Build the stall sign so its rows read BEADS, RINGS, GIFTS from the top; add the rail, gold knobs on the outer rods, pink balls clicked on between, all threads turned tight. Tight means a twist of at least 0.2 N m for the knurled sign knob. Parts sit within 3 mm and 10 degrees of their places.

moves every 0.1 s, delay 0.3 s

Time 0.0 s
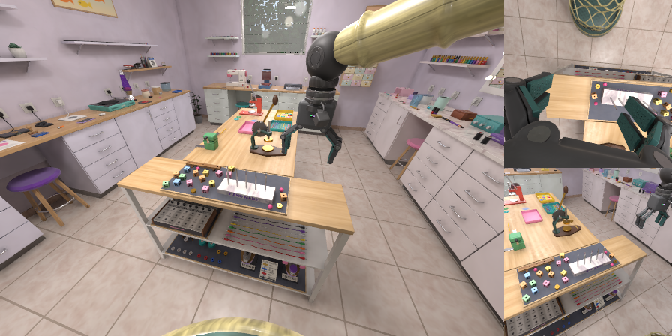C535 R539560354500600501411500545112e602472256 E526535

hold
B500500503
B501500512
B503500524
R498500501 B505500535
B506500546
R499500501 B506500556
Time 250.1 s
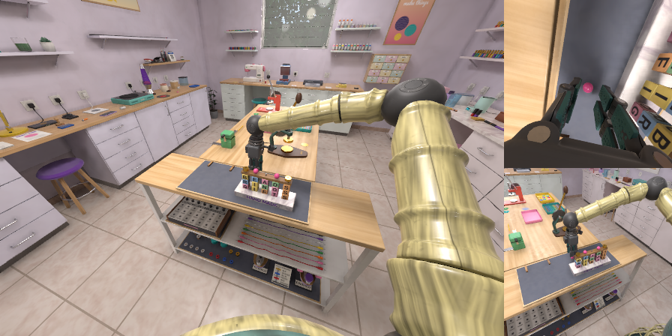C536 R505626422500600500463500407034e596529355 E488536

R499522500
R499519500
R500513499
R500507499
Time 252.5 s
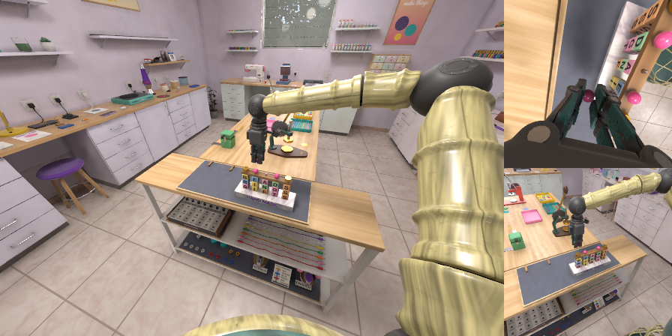C536 R507602411500600501463500407018e604520347 E488536

R506501469e515497488
R504504479
R502506490
R500506497
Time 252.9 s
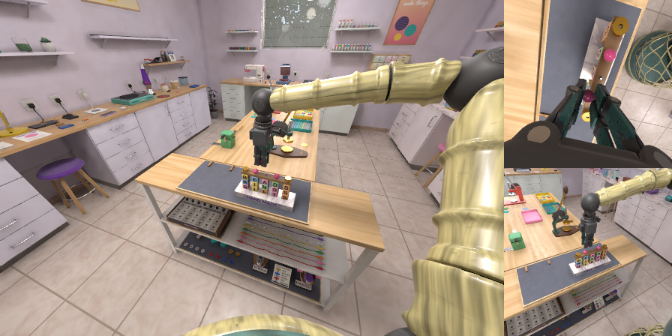C536 R510596394500600501463501407018e613515339 E488536

R500505500
R500503500
hold
R499500500
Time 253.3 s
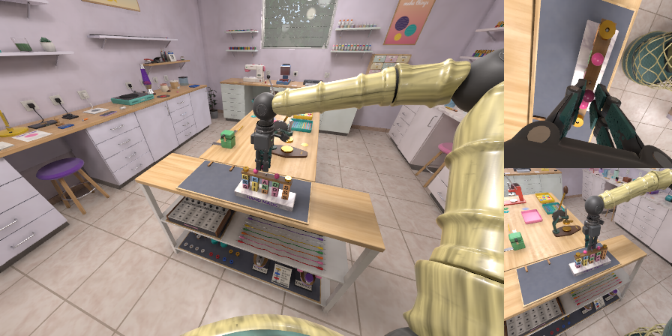C536 R511598390500600500463500407018e615514337 E488536

hold
hold
hold
R505502498
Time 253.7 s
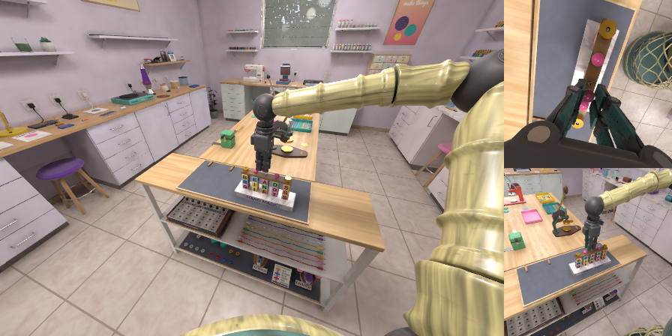C536 R511599390500600500463500407018e615515337 E488536

R510504496
R508505496
R504506497
R500507499
R499506500
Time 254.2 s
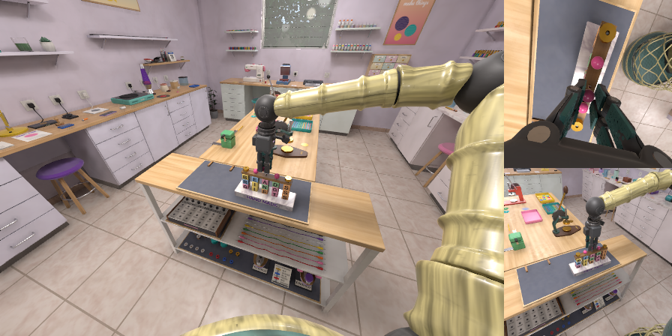C536 R513600389500600500463500407018e617515336 E488536

R500506500
R500506500e502505503
hold
hold
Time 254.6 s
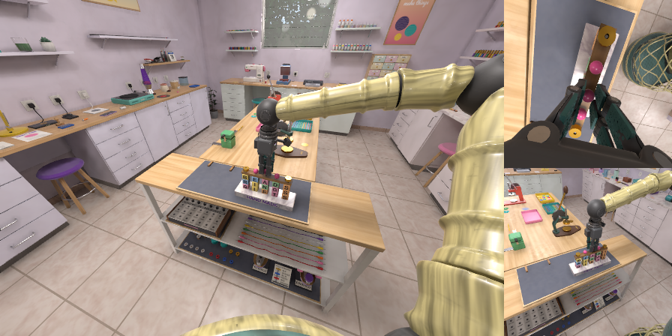C536 R514602389500600500463500407018e618516336 E488536

hold
R499504500
R499508500
R499510500
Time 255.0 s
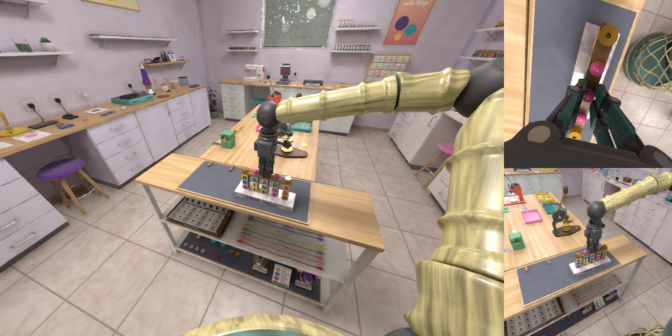C536 R514605389500600500463500407018e618518337 E488536

R500513500
R500513500
hold
hold
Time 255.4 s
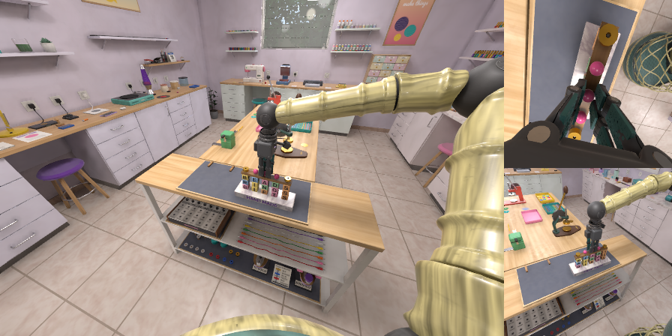C536 R514605389500600500463500407018e618518338 E488536

R499508500
R499504500
R499501500
R499497500
hold
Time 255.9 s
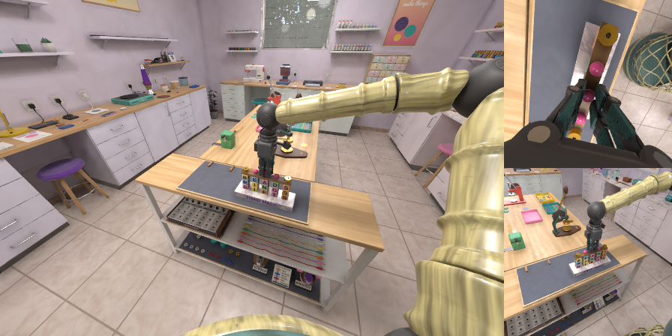C536 R514605389500600500463500407018e618518338 E488536

hold
R499498500
R499499500501500500516
hold
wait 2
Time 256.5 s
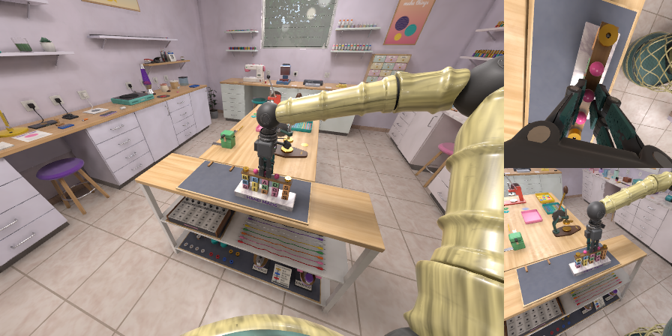C536 R514605389500600500463500407018e618517337 E488536

hold
hold
R500490500e502500498
R500479499500500500540e502496495
R499466496500500500540e502490491
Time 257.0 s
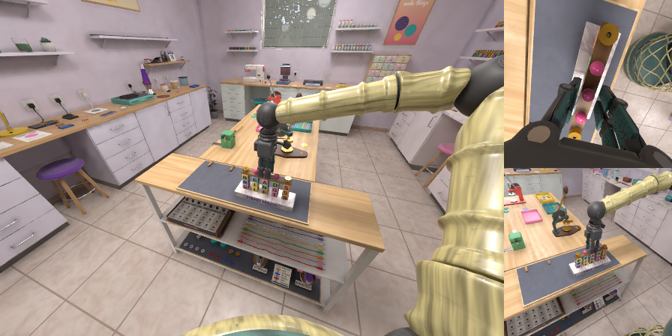C536 R514605389500600500463500407034e618517337 E488536

R499458493500500500540e502486488
R498455488500500500540e503484486
R498454484499500500539e503484485
R498456484e502485486
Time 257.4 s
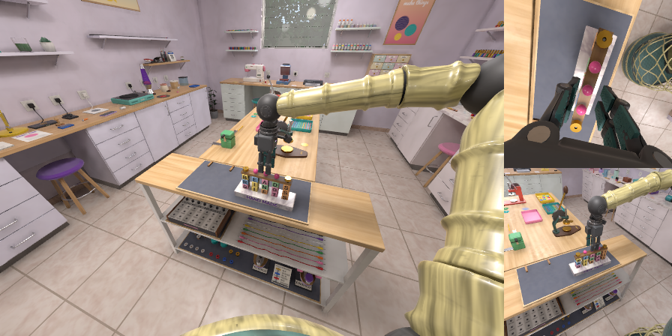C536 R514596388500600500463500407048e618515334 E488536

R499460486e501486487
R499470489e501489490
R499480492e500493494
R499490497
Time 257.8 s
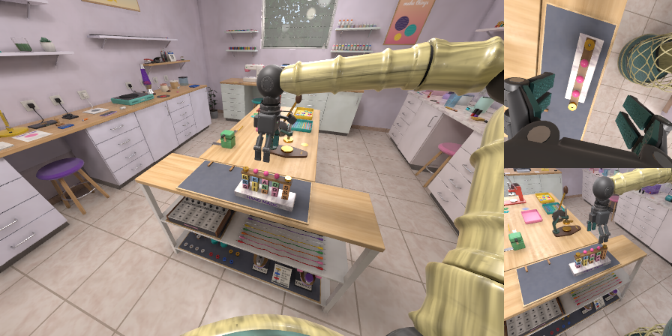C536 R513576382500600500463500407112e620508328 E488536

hold
hold
hold
R500500499
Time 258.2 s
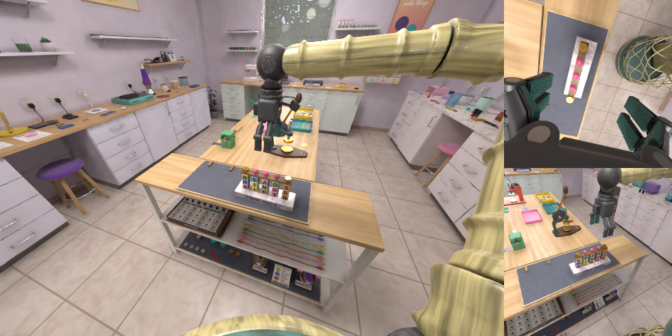C536 R513567379500600500463500407112e620505325 E488536

hold
hold
hold
hold
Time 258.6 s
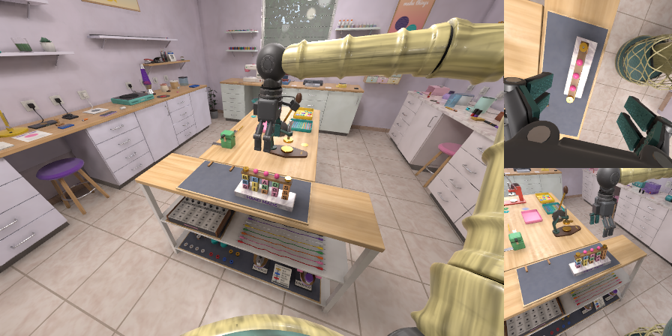C536 R513567379500600500463500407112e620504325 E488536

hold
hold
hold
hold
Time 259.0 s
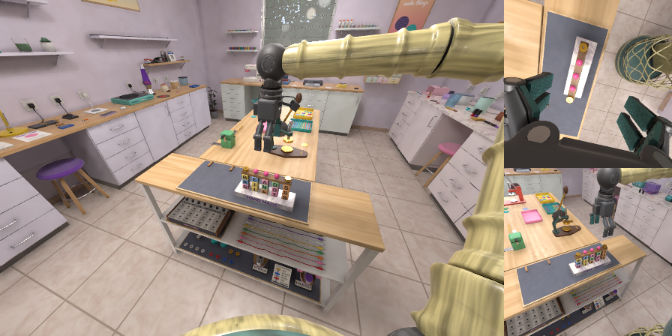C536 R513567379500600500463500407112e620504325 E488536

done
